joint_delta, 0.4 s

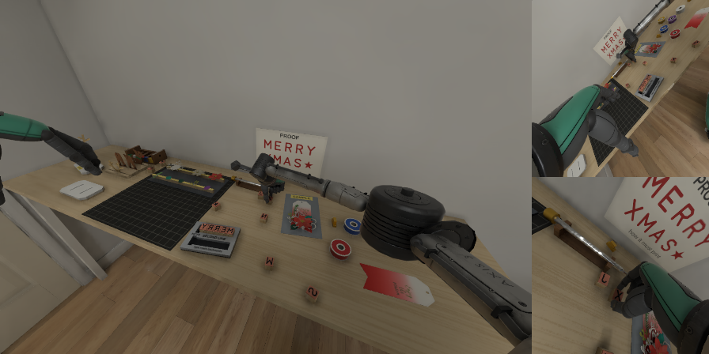R joints 85 10 -86 53 43 -74 77, 689 -75 29, 1 -1 -100, 89 -45 1, 12, tips 15 28 125, 15 66 126, 7 44 74, -10 40 66, -21 39 60. L joints 75 84 -36 108 110 -86 -16, 426 332 301, 0 0 -100, -71 70 0, 96, tips 15 12 123, 21 -106 124, 4 -106 125, -13 -107 122, -28 -104 102. Torso joints 251. Base. Head -5 26. Camera 144 -8 474, 84 -8 -54, -9 -100 1

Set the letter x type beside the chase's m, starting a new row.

R506507504514502489500488t501512496i502488496m500500495r500500495l501501496 B500500500
